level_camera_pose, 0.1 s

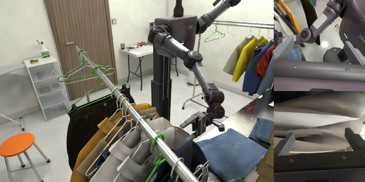R 184 567 629, -85 21 -48, -15 -97 -17, 110. L 482 52 1150, -76 64 -15, -12 10 99, 110. Camera 1603, -3 46 89, 100 6 0
R546642407415521452485403483110 L620513537424564485488510599110

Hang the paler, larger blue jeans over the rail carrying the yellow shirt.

R546651408424549457461413470110
